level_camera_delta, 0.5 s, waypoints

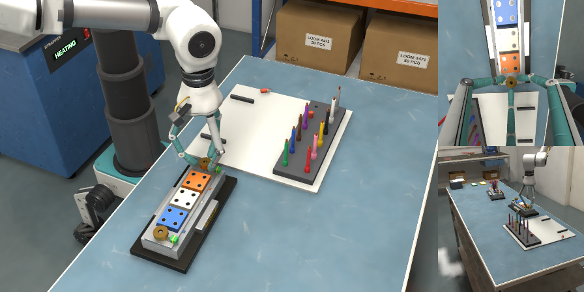R -61 679 708, 0 100 0, -53 0 85, 31, tips 0 -21 199, 19 11 200, -19 11 200. Base. Camera 754, -3 67 74, 100 5 0

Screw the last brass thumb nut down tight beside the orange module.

R500501500499524500479t500507501i495497500m505497500 B500500500
